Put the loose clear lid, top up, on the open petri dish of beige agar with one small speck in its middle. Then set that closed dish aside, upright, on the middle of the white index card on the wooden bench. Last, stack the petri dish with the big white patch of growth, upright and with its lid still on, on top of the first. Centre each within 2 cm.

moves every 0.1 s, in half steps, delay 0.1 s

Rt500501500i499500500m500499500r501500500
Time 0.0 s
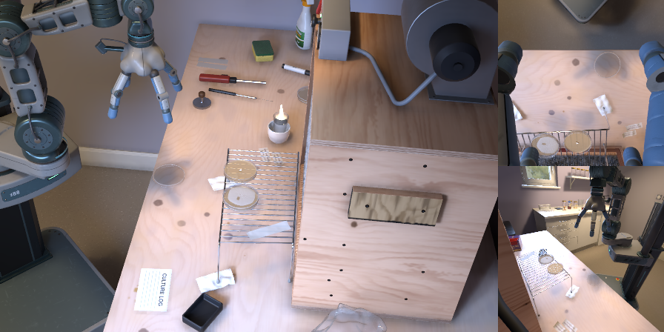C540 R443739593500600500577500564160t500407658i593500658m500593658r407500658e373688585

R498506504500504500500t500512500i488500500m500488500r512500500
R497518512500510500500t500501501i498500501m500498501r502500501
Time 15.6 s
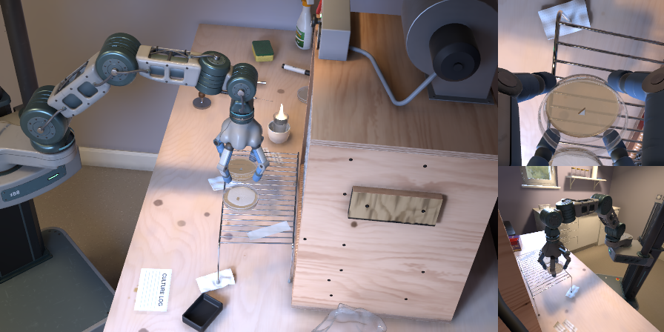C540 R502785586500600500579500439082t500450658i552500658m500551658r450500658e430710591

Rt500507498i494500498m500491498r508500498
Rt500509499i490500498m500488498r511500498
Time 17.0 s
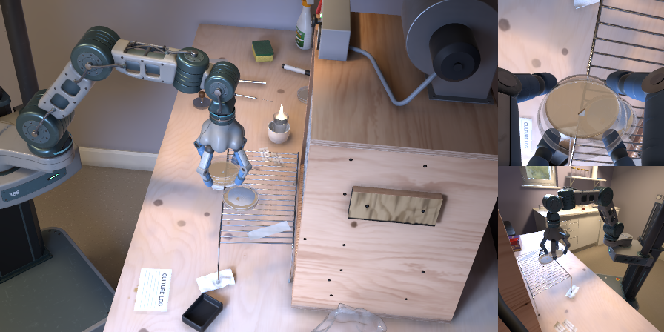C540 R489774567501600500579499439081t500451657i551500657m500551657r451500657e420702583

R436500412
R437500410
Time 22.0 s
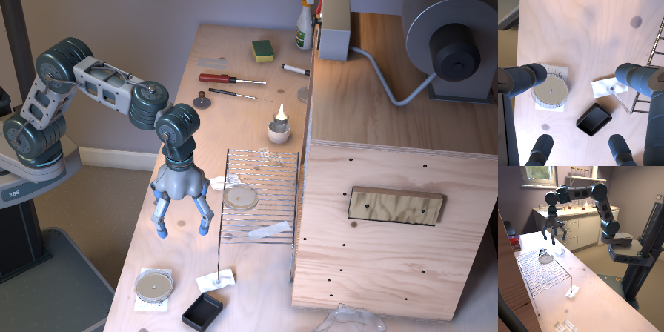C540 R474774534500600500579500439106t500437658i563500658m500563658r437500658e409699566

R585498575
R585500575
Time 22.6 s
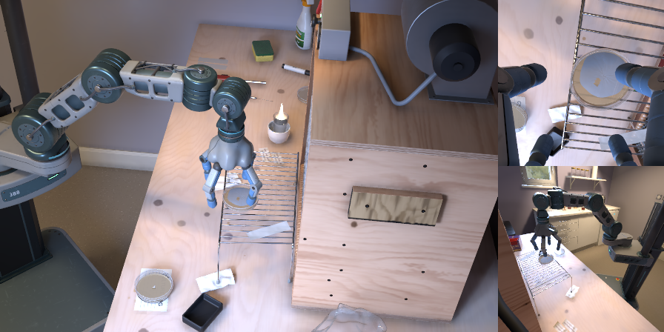C540 R499774557500600500579500439106t500437658i563500658m500563658r437500658e430713575

R522526519
R507516503
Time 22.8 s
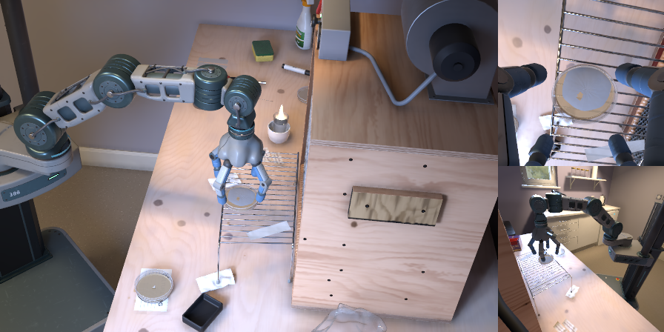C540 R502776559500600500579500439106t500437658i563500658m500563658r437500658e432715576

hold
hold
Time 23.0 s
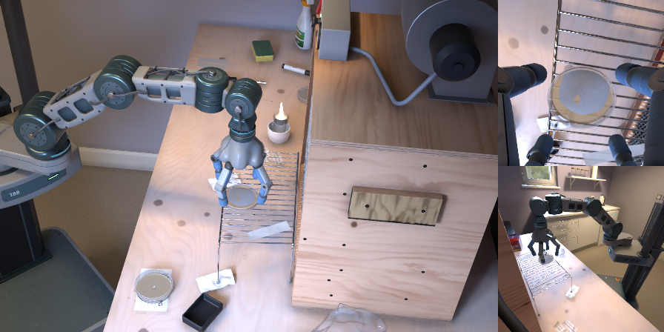C540 R502778559500600500579500439106t500437658i563500658m500563658r437500658e432716576

hold
hold
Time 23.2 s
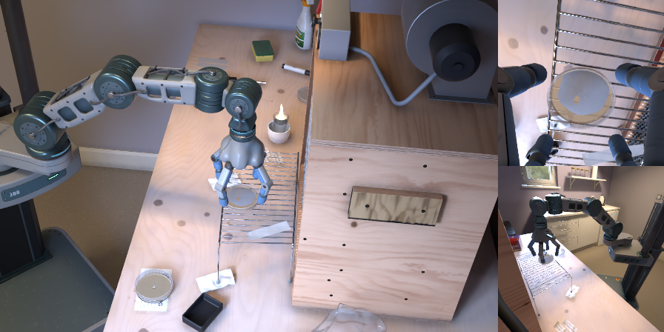C540 R502778559500600500579500439106t500437658i563500658m500563658r437500658e432716577

hold
R501508498
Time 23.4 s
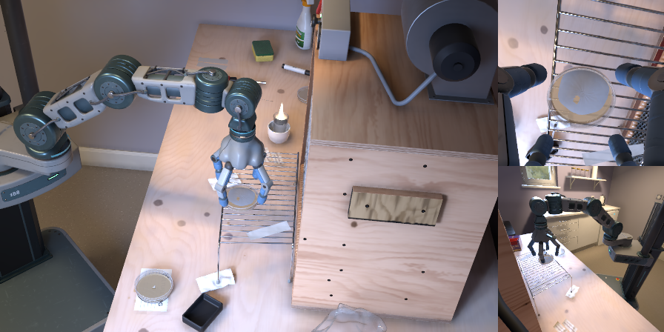C540 R502778559500600500579500439106t500437658i563500658m500563658r437500658e432716576

R501516498
R501524498
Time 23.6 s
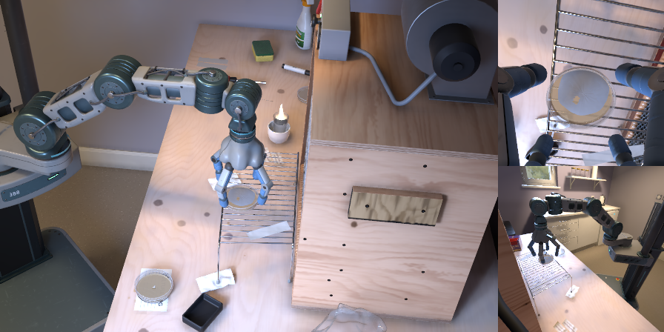C540 R502779559500600500579500439106t500437658i563500658m500563658r437500658e432716576

R498528499
R498526499
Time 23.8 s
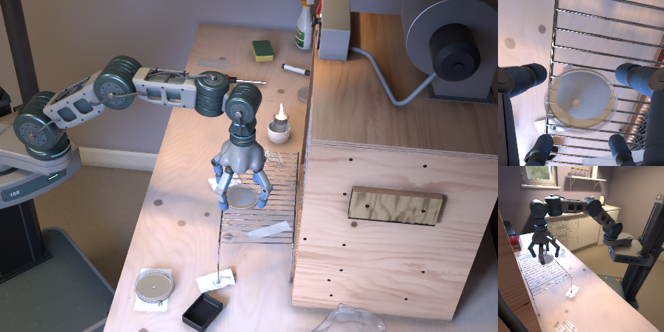C540 R502782559500600500579500439106t500437658i563500658m500563658r437500658e432716576

R500518500
R500510500
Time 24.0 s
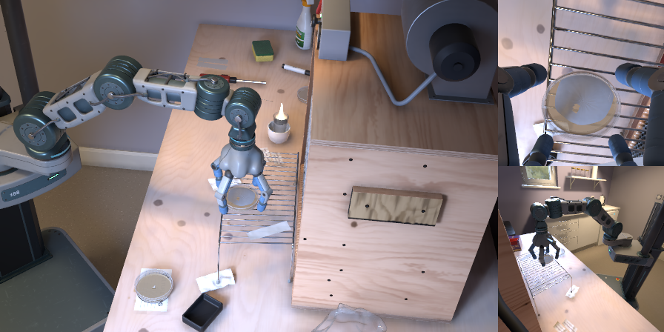C540 R502784559500600500579500439106t500437658i563500658m500563658r437500658e432716576

hold
hold
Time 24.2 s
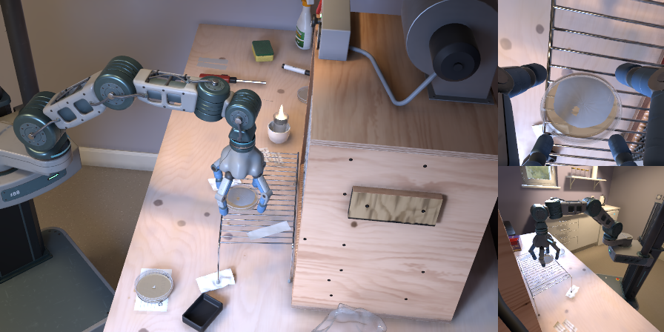C540 R502785559500600500579500439106t500437658i563500658m500563658r437500658e432716576

Rt500506500i495500500m500494500r505500500
Rt500512500i489500500m500488500r512500500
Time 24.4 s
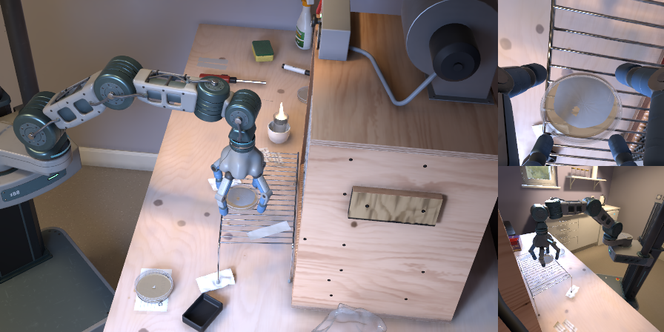C540 R502785559500600500579500439106t500438658i563500658m500562658r437500658e432716576

Rt500512500i489500500m500488500
Rt500512500i488500500m500488500r512500500
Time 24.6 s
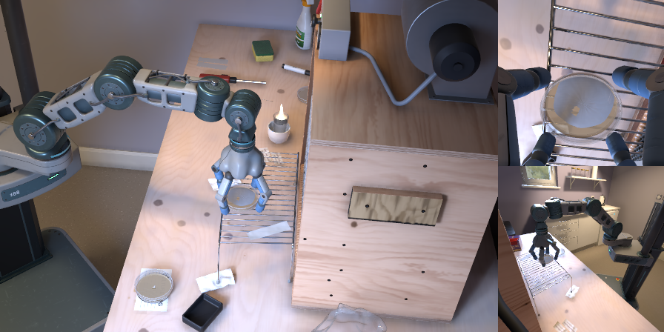C540 R502785559500600500579500439089t500447658i556500658m500555658r446500658e432716576

Rt500499500i488500500m500501500r505500500
Rt500503499i497500499m500495499r504500499
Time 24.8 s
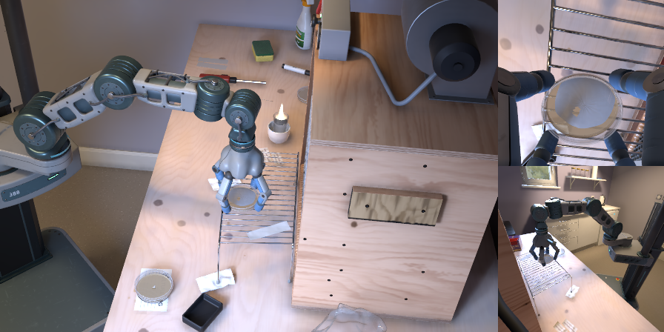C540 R502785559500600500579500439087t500448658i554500658m500554658r447500658e432716576

Rt500506498i493500498m500489498r509500498
Rt500509499i491500498m500486498r512500498
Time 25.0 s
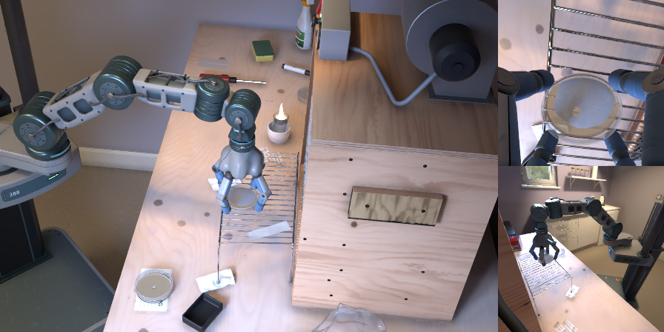C540 R502785559500600500579500439087t500448657i554500658m500554658r447500658e432716576

Rt500508499i490500498
hold
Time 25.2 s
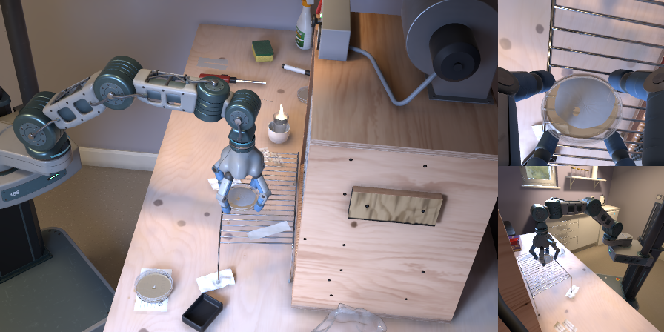C540 R502785559500600500579500439087t500448657i554500657m500554658r448500658e432716576

Ri490500499
hold
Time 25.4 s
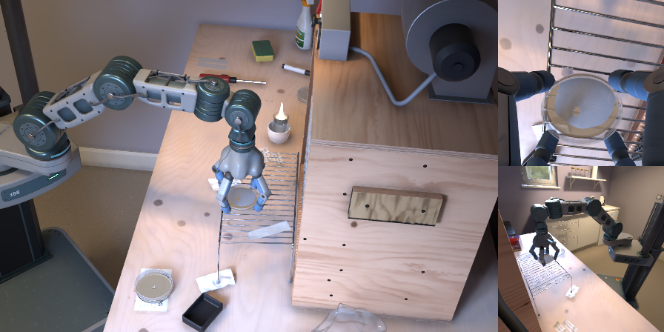C540 R502785559500600500579500439087t500448657i554500657m500554658r448500658e432716576

hold
R500484500
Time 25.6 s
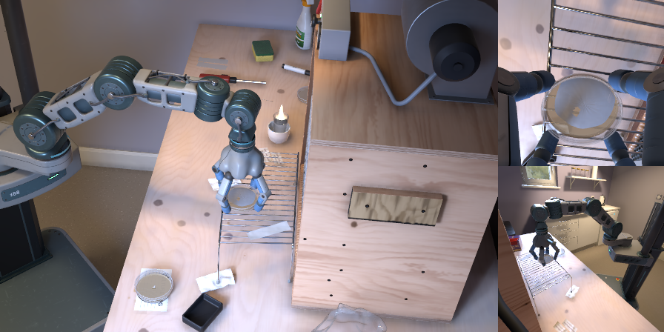C540 R502785559500600500579500439087t500448657i554500657m500554658r448500658e432716576

R497470497
R483458484
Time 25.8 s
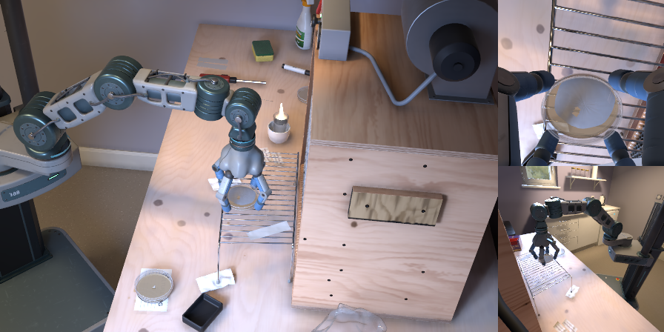C540 R502783559500600500579500439087t500448657i554500657m500554658r448500658e432716576

R464456468
R442470450
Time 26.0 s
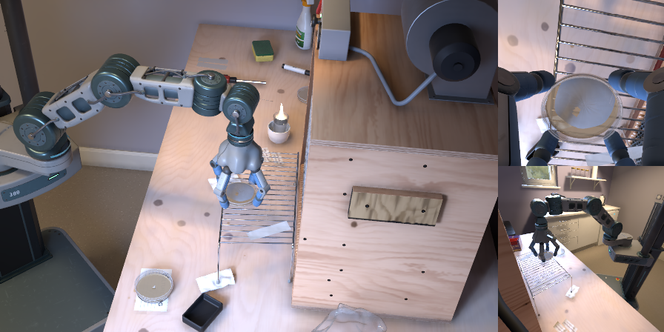C540 R499777556500600500579499439087t500448657i554500657m500554658r448500658e429712575

R428488437
R422498430
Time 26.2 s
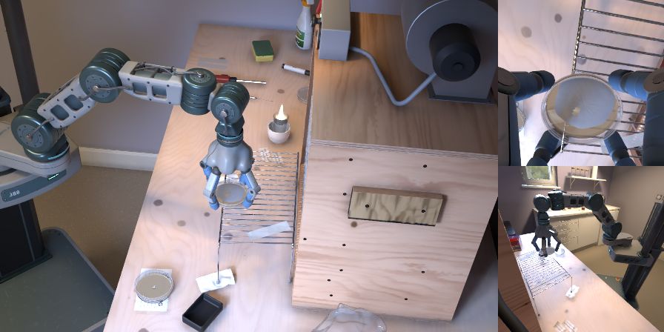C540 R493776551501600500579499439087t500448657i554500657m500554658r448500658e426709573

R420500429
R419500431
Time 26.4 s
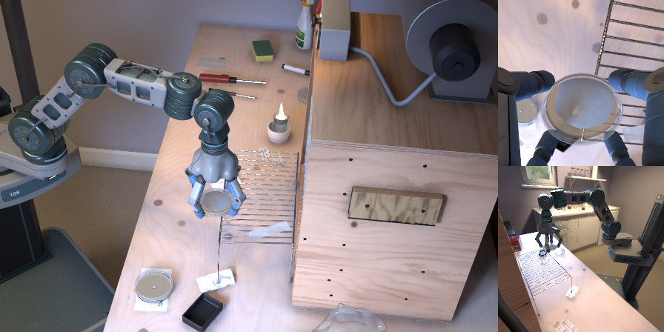C540 R485776543501600500579499439087t500448657i554500657m500554658r448500658e419704570

R422502430
R422508430e455480478
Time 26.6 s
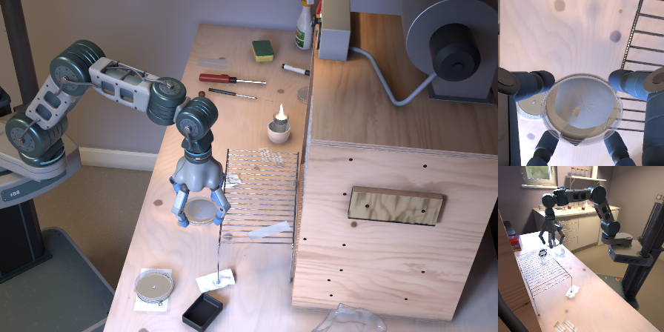C540 R477776536501600500579499439087t500448657i554500657m500554658r448500658e413701567

R423516432
R426528436
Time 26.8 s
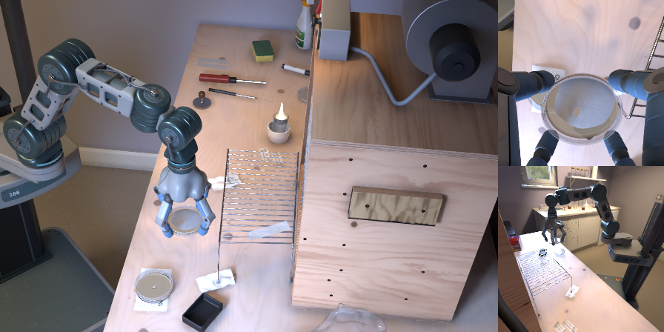C540 R466778527501600500579499439087t500448657i554500657m500554658r448500658e405697563

R431542438
R441562447
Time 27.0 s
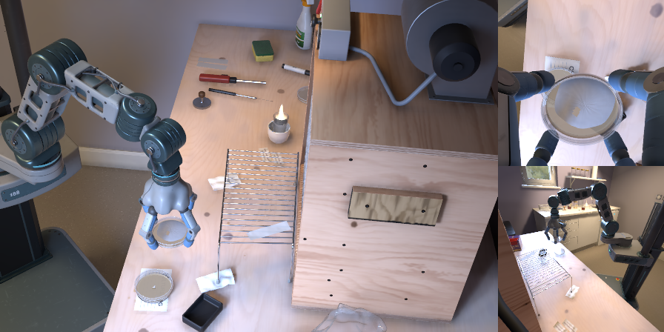C540 R459782520501600500579500439087t500448657i554500657m500554658r448500658e402697560

R454578460
R472586474
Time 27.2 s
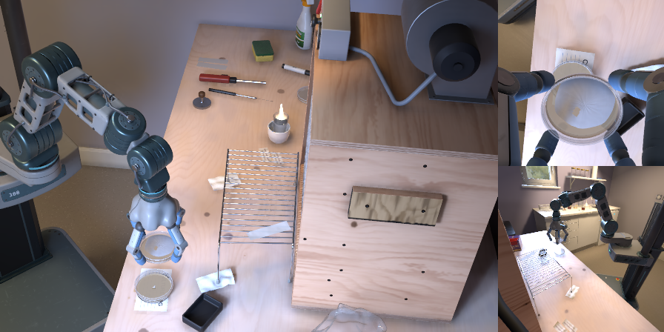C540 R454790516500600500579500439087t500448657i554500657m500554658r448500658e401697556

R486582487
R495562496
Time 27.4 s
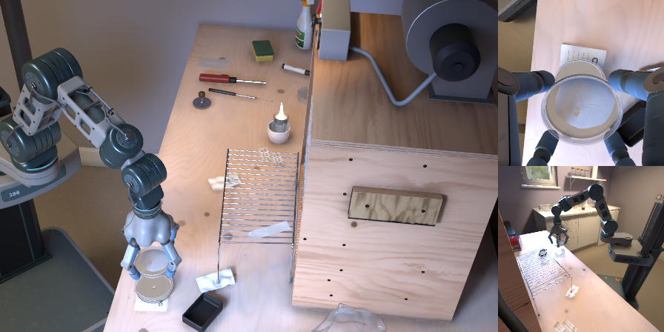C540 R452800514500600500579500439087t500448657i554500657m500554658r448500658e403699554

R498540499
R498520499
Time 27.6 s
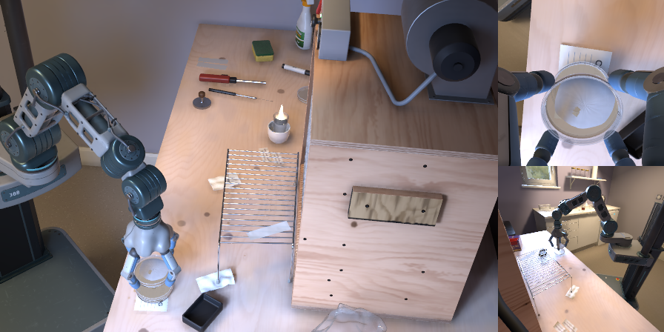C540 R452804514500600500579500439087t500448657i554500657m500554658r448500658e404701552

Ri490501499m499487498r511501498
Ri490501499m499487498r511501498
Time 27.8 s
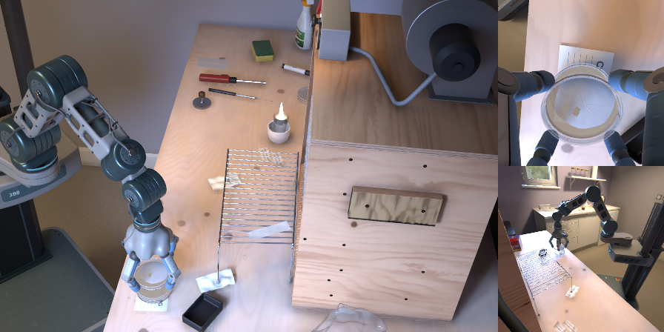C540 R452805514500600500579500439087t500448657i554500657m500554658r448500658e404701552

Ri490501499m499487498r511501498
Ri490501499m499487498r511501498
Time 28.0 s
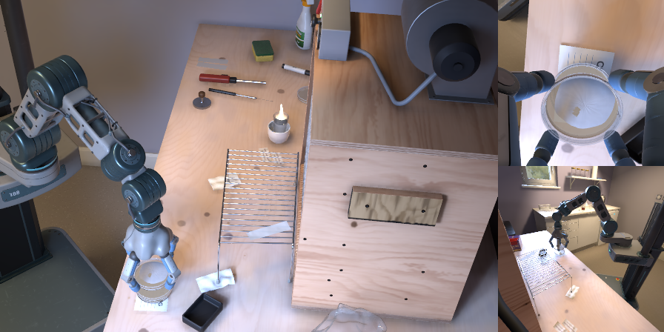C540 R452805514500600500579500439087t500448657i554500657m500554658r448500658e404701552

R501504503i490501499m499487498r511501498
R501512503i490501499m499487498r511501498
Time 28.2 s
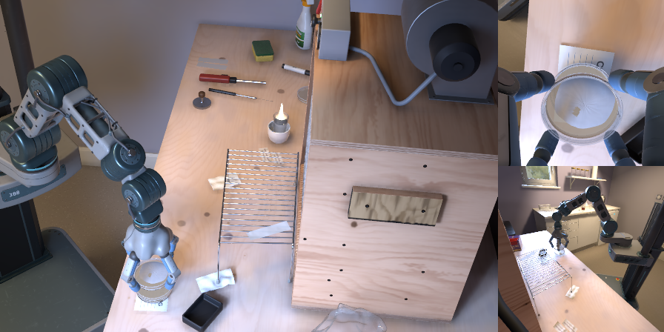C540 R452806514500600500579500439086t500448657i554500657m500554658r448500657e404701552

R502520501i490501499m499488498r511501498
R500524500i490501499m498488498r511501498
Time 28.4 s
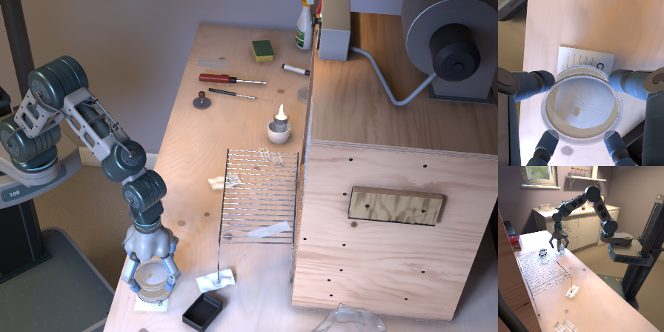C540 R452807514500600500579500439086t500448657i554500657m500554658r448500657e405701552

R500524500i490501499m498488498r511501498
R500518500i490501499m498488498r511501498
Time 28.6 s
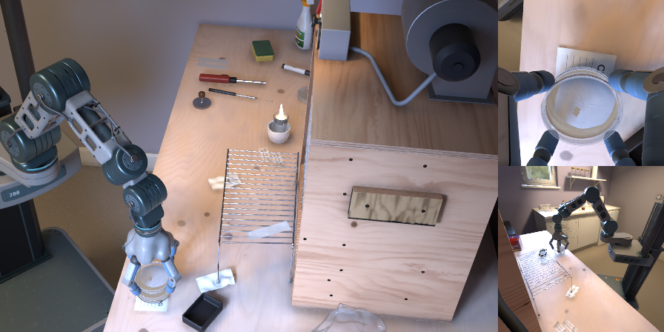C540 R452810514500600500579500439086t500448657i554500657m500554657r448500657e406702551

R500510500t500504499i495500499m499494499r506500499
Rt500499500i500500499m500500501r500500501
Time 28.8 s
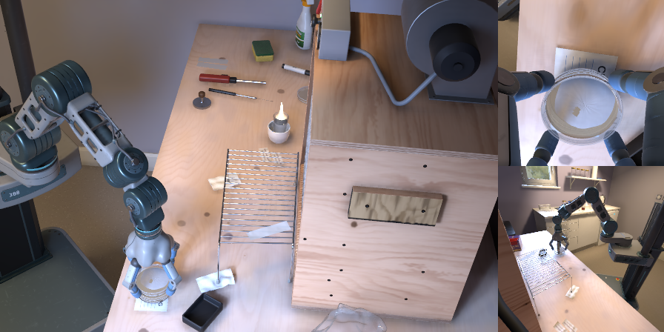C540 R452812514500600500579500439087t500448657i554500657m500554657r448500657e407703550

Rt500498500i502500500m500502500r498500500
Rt500496500i504500500m500504500r496500500
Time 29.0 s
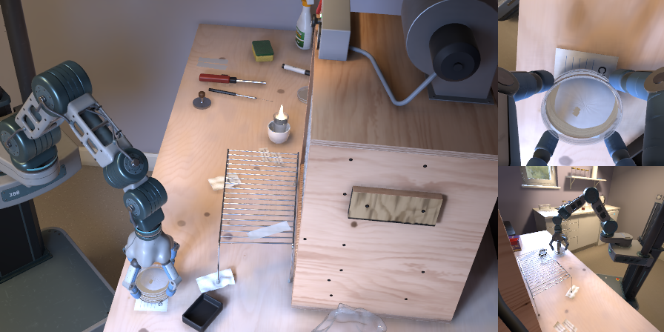C540 R452812514500600500579500439089t500447657i555500657m500555658r446500658e407703550

Rt500489500i510500500m500510499r490500499
Ri509500500m500508500
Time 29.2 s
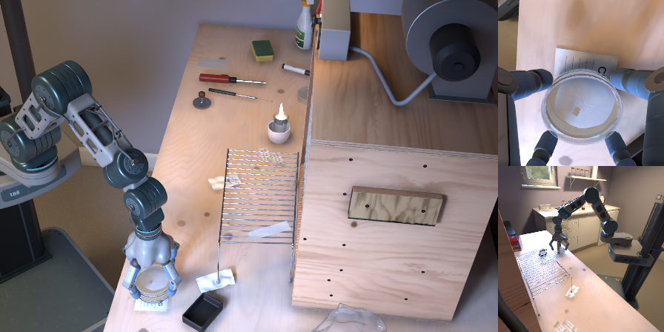C540 R452812514500600500579500439097t500443657i558500657m500558658r443500658e407703550

Rt500494500i505500500m500505500r493500500
Rr497500500
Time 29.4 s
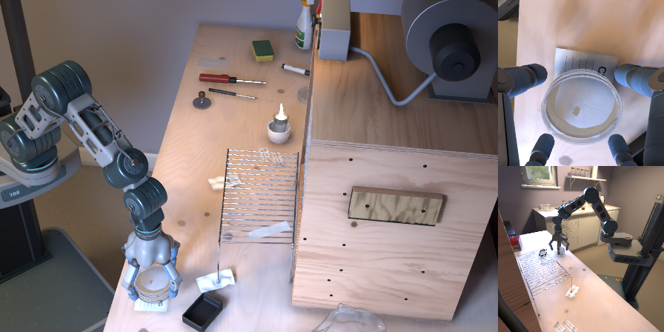C540 R452812514500600500579500439107t500437657i563500657m500563657r438500657e407703550

hold
hold
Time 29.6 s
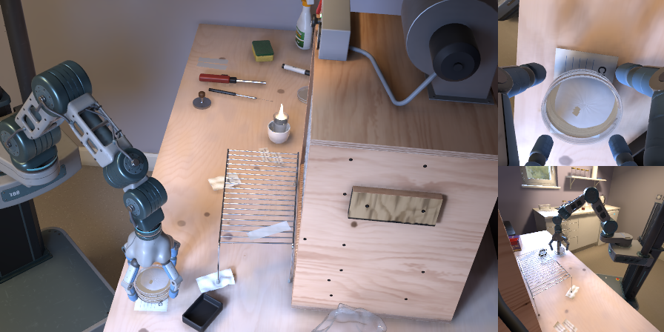C540 R452812514500600500579500439108t500437657i563500657m500563658r437500657e407703550

R500484500
R500464500
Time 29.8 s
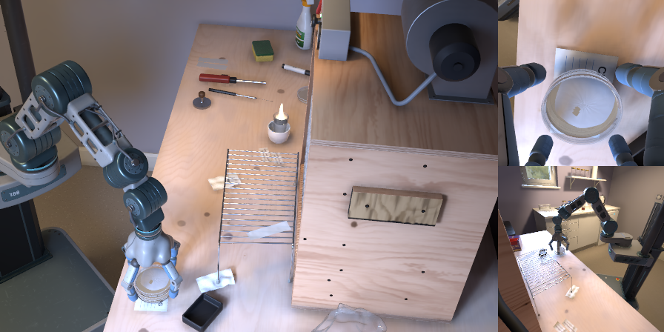C540 R452811514500600500579500439108t500437657i563500657m500563658r437500657e407703550

R500434500
R500410500
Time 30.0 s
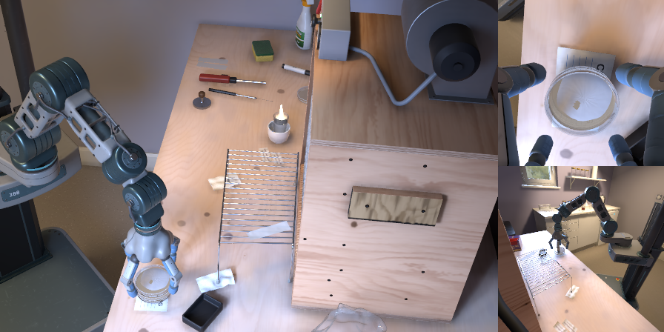C540 R452806514500600500579500439108t500437657i563500657m500563658r436500657e405702552

R500400500
R498404499
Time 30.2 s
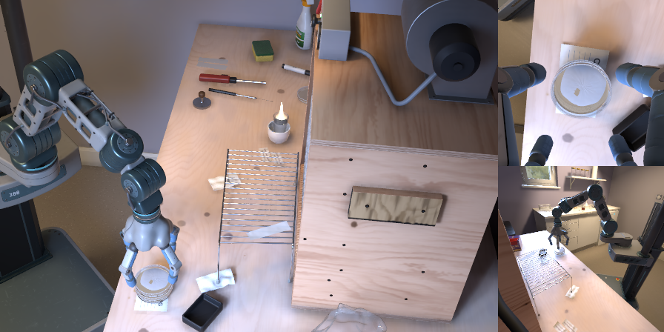C540 R452796514501600499579499439108t500437657i563500657m500563658r436500657e402699554

R498426499
R500450500
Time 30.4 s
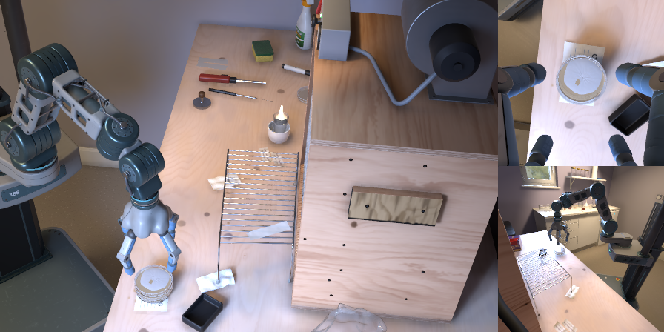C540 R452786514501600499579499439108t500437657i563500657m500563658r436500657e399697556

R500476500
R500492500
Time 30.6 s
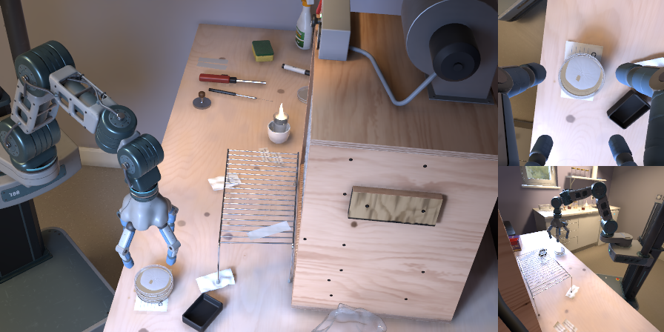C540 R452782514500600500579499439108t500437657i563500657m500563658r436500657e398696557

hold
hold
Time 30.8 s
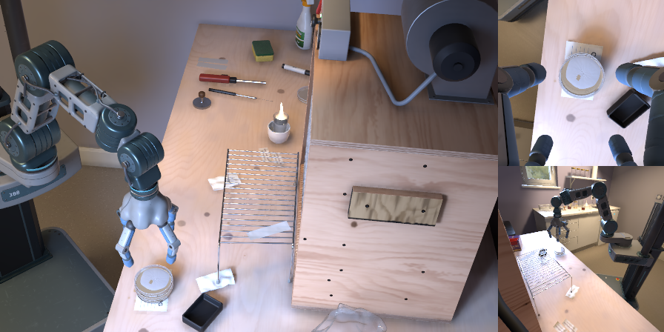C540 R452781514500600500579500439108t500437657i563500657m500563658r436500657e398696558

hold
hold
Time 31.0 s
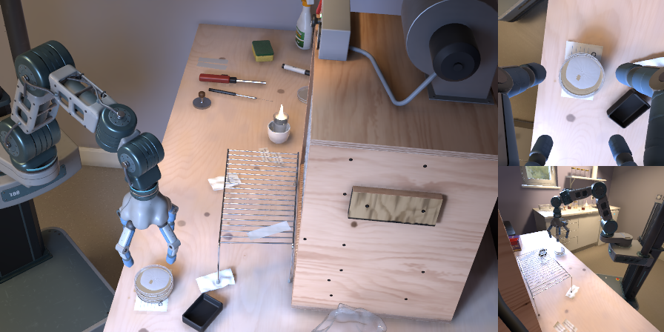C540 R452782514500600500579500439108t500437657i563500657m500563658r436500657e398696558

hold
hold
